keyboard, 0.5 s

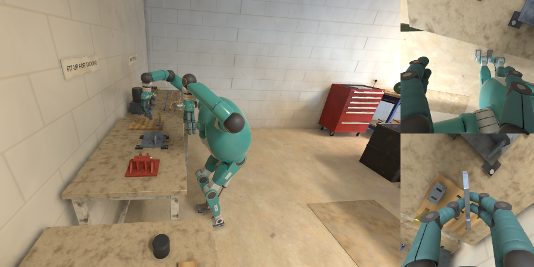R -354 453 1290, -1 100 -1, -67 -1 -74, 1, tips 0 -10 145, 12 9 146, -12 8 147. L -45 395 922, 0 100 0, -31 0 95, 126, tips 0 75 145, 12 -74 147, -12 -74 147. Base. Camera 619, 2 43 90, 100 -5 0

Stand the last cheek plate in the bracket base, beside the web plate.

R> d23 s87 e20 x1
